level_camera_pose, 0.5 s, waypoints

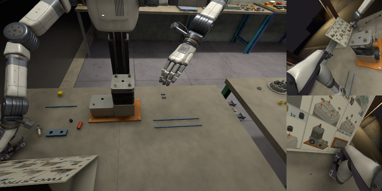R -533 630 230, -3 100 -6, -47 -7 -88, 1, tips 18 34 105, 19 58 107, 6 43 71, -10 40 63, -21 40 56. L 133 354 459, -11 98 -13, 64 17 75, 96, tips 15 19 119, 21 -112 121, 4 -112 122, -12 -113 118, -28 -111 98. Base. Camera 626, 3 72 69, 100 -5 0
R367658307497600494453493412001t500500500i500500500m500500500r500500500l500500500 L533589365489598487564517575096t500500500i500500500m500500500r500500500l500500500 B500500500

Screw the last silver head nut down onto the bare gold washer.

R367656307497600494453493412000t501507498i501493498m500500494r500500495l500501496 L533588365
